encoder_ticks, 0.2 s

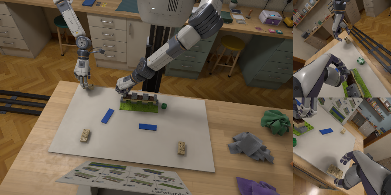R joints -13 86 -44 119 -9 -31 94, 337 -397 65, 0 0 -100, 100 2 0, 56, tips 15 12 124, 24 82 125, 6 82 126, -10 40 66, -22 39 60. L joints 94 -12 -143 86 21 -2 83, 408 -160 96, -1 0 -100, -5 100 0, 11, tips 16 -33 124, 24 -59 126, 7 -60 125, -10 -43 56, -22 -42 51. Torso joints 856. Base. Camera 1040 -44 851, -63 1 -78, -9 99 9
1895,3024,1545,3397,1942,1696,3119,56,15,12,124,24,82,125,6,82,126,-10,40,66,-22,39,60,3119,1910,423,3028,2292,2027,2997,11,16,-33,124,24,-59,126,7,-60,125,-10,-43,56,-22,-42,51,856,0,0,2048

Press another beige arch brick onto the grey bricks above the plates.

1897,3000,1542,3377,1939,1700,3105,46,15,16,124,24,77,125,6,77,126,-10,40,66,-21,39,59,3083,1945,452,3028,2307,1998,2957,0,17,-46,120,23,-51,123,6,-55,122,-11,-42,56,-21,-41,52,855,0,0,2048
